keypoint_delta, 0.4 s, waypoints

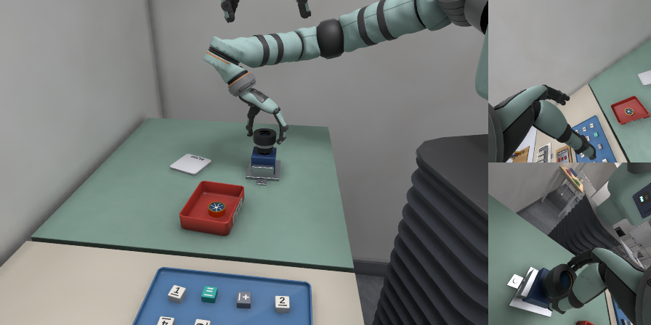R 48 348 744, 0 100 -1, 90 0 -43, 65, tips 13 1 104, 18 78 105, 3 78 105. L 31 52 488, 0 100 0, 99 0 13, 81, tips 13 10 103, 18 -89 104, 3 -90 105. Base. Camera 448, 0 49 87, 100 0 0

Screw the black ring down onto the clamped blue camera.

R500500501488499477512499527t500499500i500501500m500499500 L500500500501499500501499500 B500500500
